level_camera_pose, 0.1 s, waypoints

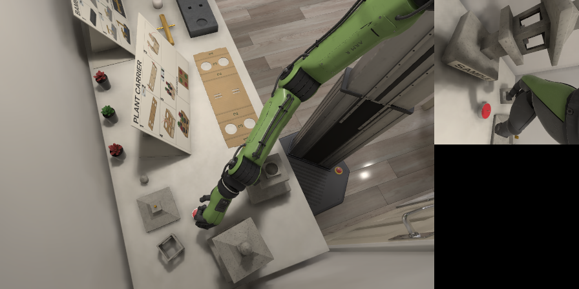R -24 851 118, -59 80 10, -16 1 -99, 37, tips 15 11 125, 15 83 125, 6 43 74, -10 40 67. Base. Camera 931, 3 93 38, 100 -3 0
R494713279441580510484501401037t500500500i500500500m500500500r500500500 B500500500

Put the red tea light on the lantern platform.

R493715279440580508488501401038
